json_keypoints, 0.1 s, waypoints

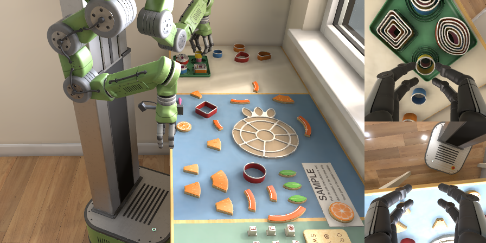R 239 -182 69, 0 0 -100, -33 95 0, 53, tips 18 -34 146, 18 35 146, -18 35 146, -18 -35 147. L 112 520 62, 1 0 -100, -94 35 -1, 35, tips 18 26 147, 18 -26 146, -18 -22 146, -18 23 146. Base. Camera 621 -1024 825, -29 75 -60, 93 38 2
{"right": {"points": [238.8, -181.5, 188.9, 251.2, -216.0, 69.0, 227.3, -147.0, 68.9], "thumb": [18.3, -34.3, 146.1], "index": [18.4, 34.7, 146.1], "middle": [-18.4, 34.7, 146.3], "ring": [-18.4, -34.6, 146.6]}, "left": {"points": [111.1, 520.4, 181.9, 86.0, 530.1, 61.7, 137.8, 510.6, 62.0], "thumb": [18.4, 25.8, 146.6], "index": [18.4, -25.6, 146.4], "middle": [-18.4, -21.8, 145.7], "ring": [-18.4, 23.0, 146.1]}, "base": [0.0, 0.0, 0.000]}

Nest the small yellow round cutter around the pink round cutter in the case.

{"right": {"points": [239.5, -181.3, 188.8, 251.8, -216.0, 68.8, 227.8, -146.5, 68.8], "thumb": [18.3, -32.9, 146.1], "index": [18.4, 34.6, 146.2], "middle": [-18.4, 34.1, 146.4], "ring": [-18.4, -34.2, 146.7]}, "left": {"points": [111.3, 521.1, 181.7, 93.2, 528.2, 61.5, 131.0, 514.0, 61.8], "thumb": [18.4, 24.7, 146.2], "index": [18.4, -23.0, 145.7], "middle": [-18.4, -21.5, 145.6], "ring": [-18.4, 22.7, 145.3]}, "base": [-0.3, -0.2, 0.000]}
